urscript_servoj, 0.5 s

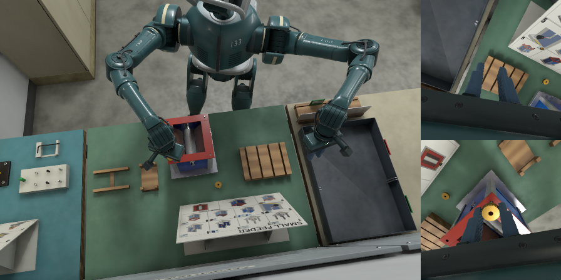R joints 112 19 -103 64 -69 95 -122, 557 -116 231, 0 0 -100, -24 -97 0, 27. L joints 138 58 -124 92 -76 89 56, 494 379 274, 23 8 -97, 48 -87 4, 24. Torso joints 404. Base. Camera 840 71 1209, -35 -5 -93, -14 99 0
servoj([1.9559, 0.3256, -1.7914, 1.1146, -1.1982, 1.6509, -2.1366]) # right
rq_move(193) # right
servoj([2.4135, 1.0155, -2.1612, 1.5985, -1.3344, 1.5497, 0.9840]) # left
rq_move(200) # left
set_torso([0.404])
set_base([0.000, 0.000, 0.0000])

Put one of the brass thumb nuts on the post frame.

servoj([1.9370, 0.3354, -1.7969, 1.1412, -1.2097, 1.6261, -2.1236]) # right
rq_move(255) # right
